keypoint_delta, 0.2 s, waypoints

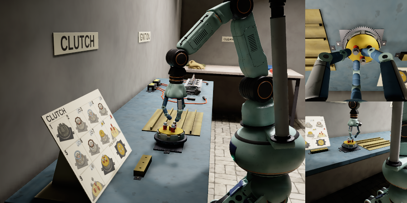R 106 363 1220, 1 100 0, -68 1 -74, 26, tips 0 -21 147, 19 11 147, -18 11 147. Base. Camera 476, 1 24 97, 100 -3 0

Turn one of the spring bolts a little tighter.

R500502500496500498504500502i501500499m500500500 B500500500
